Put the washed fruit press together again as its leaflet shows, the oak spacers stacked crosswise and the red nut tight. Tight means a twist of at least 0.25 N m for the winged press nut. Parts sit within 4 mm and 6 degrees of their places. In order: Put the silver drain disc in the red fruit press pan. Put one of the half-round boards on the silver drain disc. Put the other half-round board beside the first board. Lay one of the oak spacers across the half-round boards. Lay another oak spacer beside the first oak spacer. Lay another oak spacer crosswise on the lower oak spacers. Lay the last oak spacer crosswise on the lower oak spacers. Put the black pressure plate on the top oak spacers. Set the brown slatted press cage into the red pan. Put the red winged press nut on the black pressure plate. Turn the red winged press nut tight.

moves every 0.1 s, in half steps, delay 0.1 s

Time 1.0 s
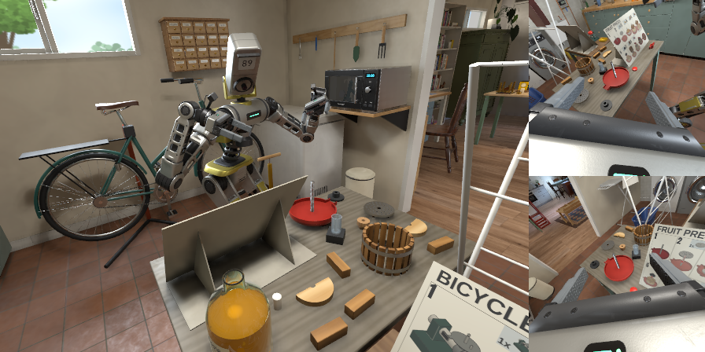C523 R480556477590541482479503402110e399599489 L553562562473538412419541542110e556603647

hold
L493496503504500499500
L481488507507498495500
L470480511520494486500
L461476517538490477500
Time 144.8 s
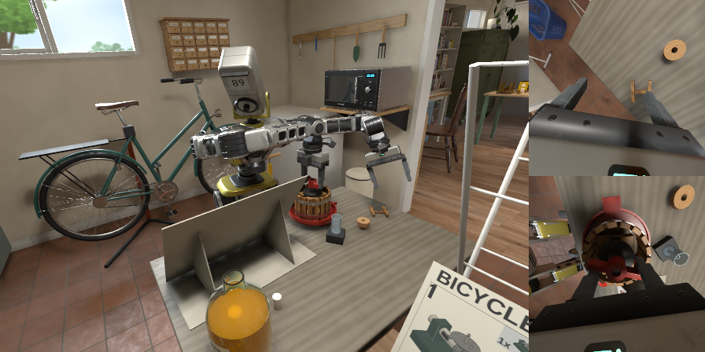C523 R538608476500600499565499424065e473555443 L608608468528591469418540541100e608570555

R500498500500512500500
R500500500500500500500
hold
hold
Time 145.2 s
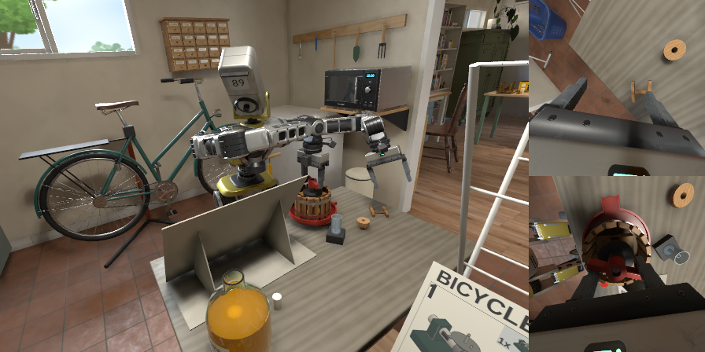C523 R538608476500600499565499424064e473555443 L608608468528591469418540541100e608570555

hold
hold
R500498500500488500503
R500492500500478500512
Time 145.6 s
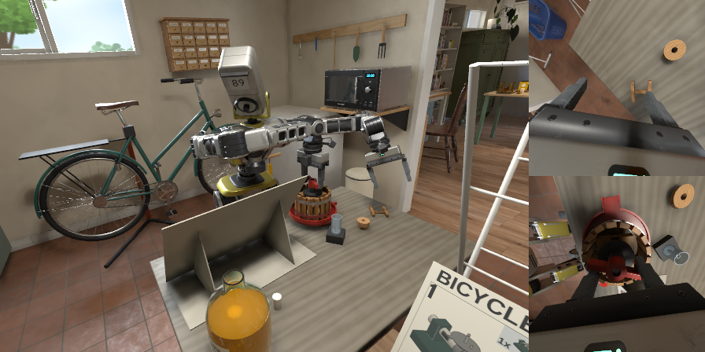C523 R538608476500600499564499423064e473555443 L608608468528591469418540541100e608570555

R500478500500476500500
R500464500500480500500
R496454500500488500500
R489448498499496496509
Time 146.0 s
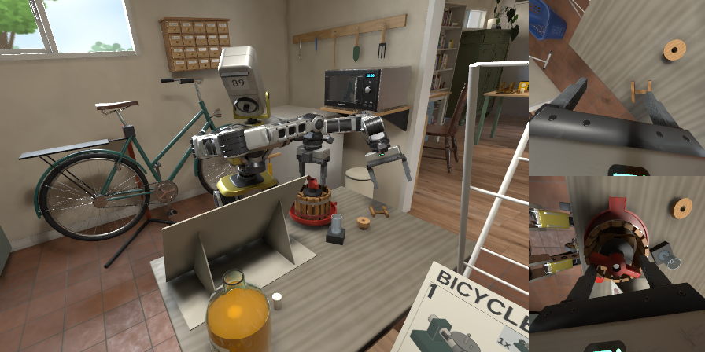C523 R538604476501600499576499435076e473554443 L608608468528591469418540541100e608570555

R464452490494500489500
R438460483491500482508
R418472476487500477500
R411480474486500473506
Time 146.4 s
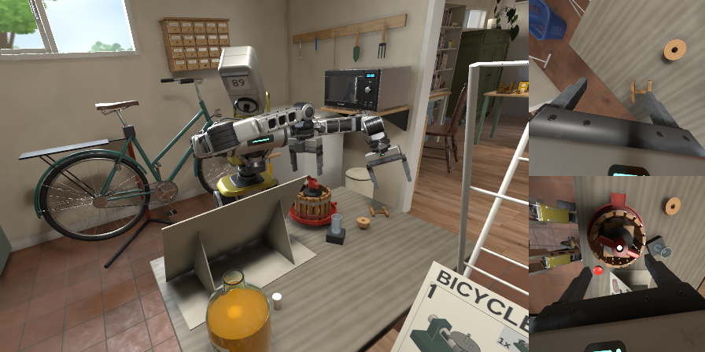C523 R530594474508600496577491436093e464549440 L608608468528591469418539541100e608571555

R410484477486500473500
R414488477488500475500
R428490480491500482500
R446492486494500489500
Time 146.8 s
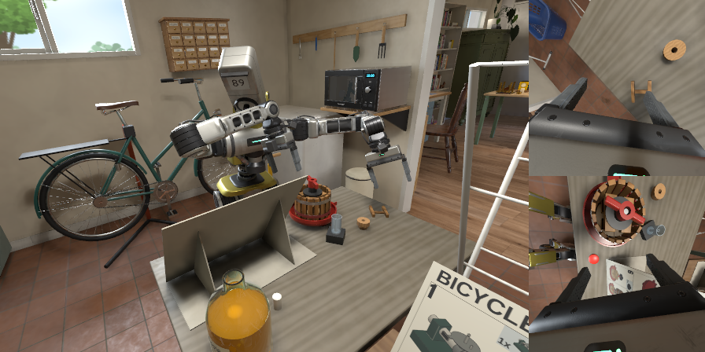C523 R512590469528595485573469438099e440548433 L608608468528591469418539541100e608571555

R467496493
R483498496
hold
hold
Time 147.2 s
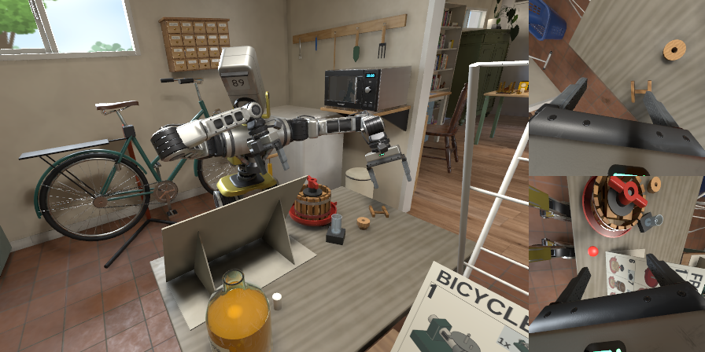C523 R503589467533593483571464439099e429550433 L608608468528591469418539541100e608571555

hold
hold
hold
hold
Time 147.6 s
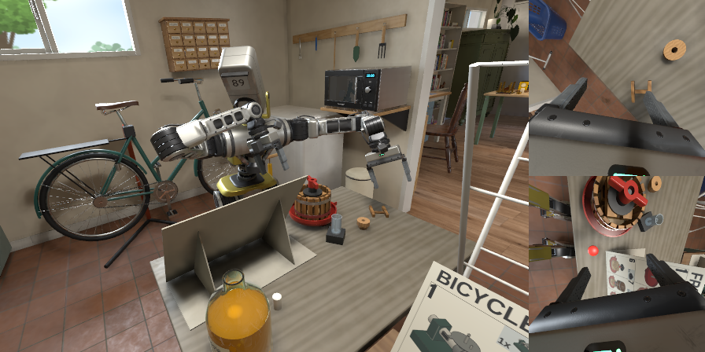C523 R503589467532593483571464439099e429550433 L608608468528591469418540541100e608571555

hold
hold
hold
